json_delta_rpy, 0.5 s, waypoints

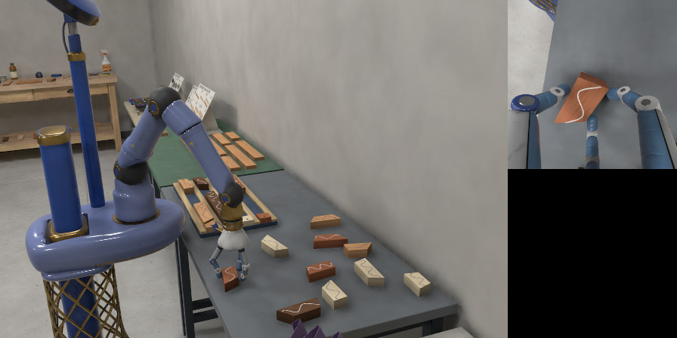R 300 -357 30, 0 1 -100, 99 -17 -1, 59, tips 0 -45 147, 29 17 147, -29 16 148. Base. Camera -66 -1655 807, 30 90 -32, 94 -33 -3

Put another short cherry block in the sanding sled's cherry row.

{"arm": {"grip": 0.26, "thumb": {"thumb_x": 0.0, "thumb_y": 8.6, "thumb_z": 2.5}, "index": {"index_x": -3.8, "index_y": -1.9, "index_z": 2.1}, "middle": {"middle_x": 5.9, "middle_y": -3.0, "middle_z": 1.4}}, "base": {"forward": 0.0, "left": 0.1, "turn_left": 0.0}}
